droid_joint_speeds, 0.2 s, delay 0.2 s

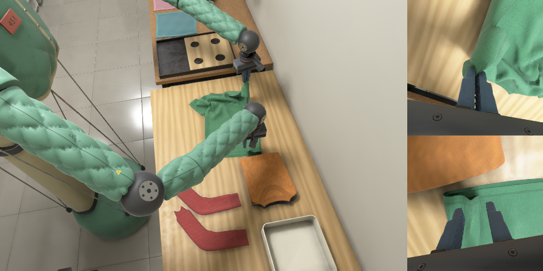R joints 48 31 -69 75 57 -78 -49, 831 -203 66, -1 0 -100, -100 0 1, 32. L joints 62 25 -83 72 66 -77 -30, 883 97 146, 0 0 -100, -98 -21 0, 4. Torso joints 930. Base. Camera 607 -798 1073, 3 56 -83, 99 -15 -6

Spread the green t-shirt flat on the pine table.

[-0.01, 0.00, 0.00, 0.06, -0.02, -0.03, 0.06, 0.70, 0.01, -0.03, 0.01, -0.05, 0.05, -0.05, -0.03, 0.97, 0.000, 0.000, 0.000, 0.00]
